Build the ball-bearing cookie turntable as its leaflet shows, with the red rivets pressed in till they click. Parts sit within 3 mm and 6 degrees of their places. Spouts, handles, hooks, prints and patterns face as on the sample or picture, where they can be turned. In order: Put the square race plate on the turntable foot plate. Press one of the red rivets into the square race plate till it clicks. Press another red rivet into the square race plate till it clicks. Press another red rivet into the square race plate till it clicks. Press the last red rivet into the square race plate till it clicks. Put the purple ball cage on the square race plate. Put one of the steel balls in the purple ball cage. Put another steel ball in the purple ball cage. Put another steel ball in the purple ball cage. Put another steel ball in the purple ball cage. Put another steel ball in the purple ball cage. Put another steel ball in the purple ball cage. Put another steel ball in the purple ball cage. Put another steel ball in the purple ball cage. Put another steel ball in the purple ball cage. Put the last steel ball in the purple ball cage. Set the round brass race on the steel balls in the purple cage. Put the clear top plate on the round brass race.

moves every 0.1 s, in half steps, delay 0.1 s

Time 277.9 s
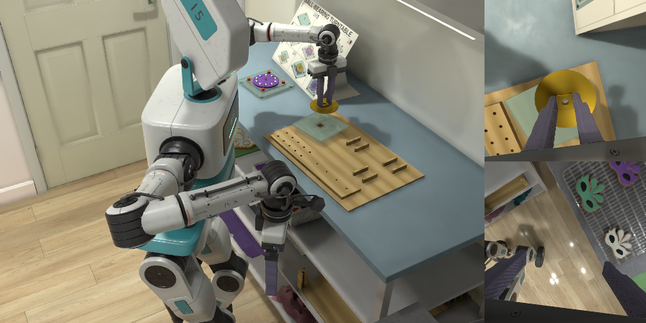C538 R514754472500600500481500402128e442694450 L566780696500600499592500539026e493721716

L436500587501492502500
L438498586500492500500
L438498586500494500500
L436500587501494502500
L439500588501494502500
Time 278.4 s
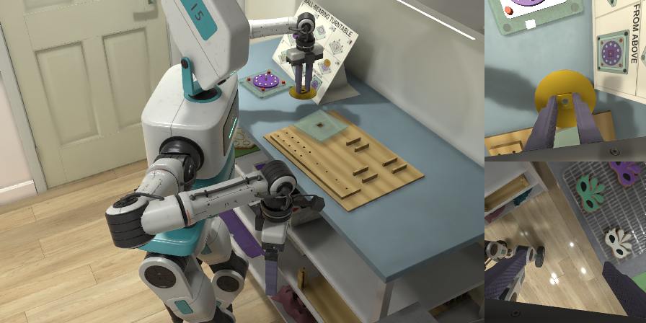C538 R514754472500600500481500402128e442694450 L549781720500600499589500545026e474724718

L439498588501494502500e454514495
L439498588500494500500
L439500588500492500500
L437500589503492500500
L439498588503494500500
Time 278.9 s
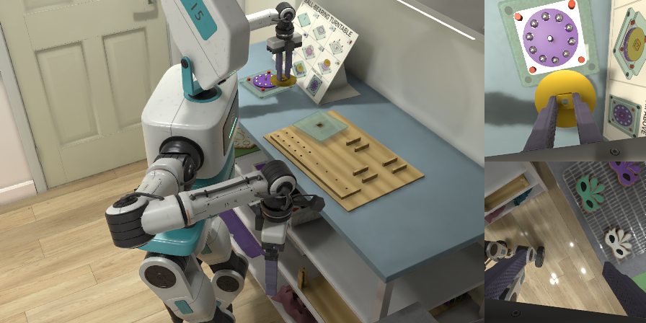C538 R514754472500600500481500402128e442694450 L532781745500600499586500551026e464726717

L441504584501494502500
L446512577500494500500e490502497
L463524554502496499500e493510498
L481530527503498500500
L495518509
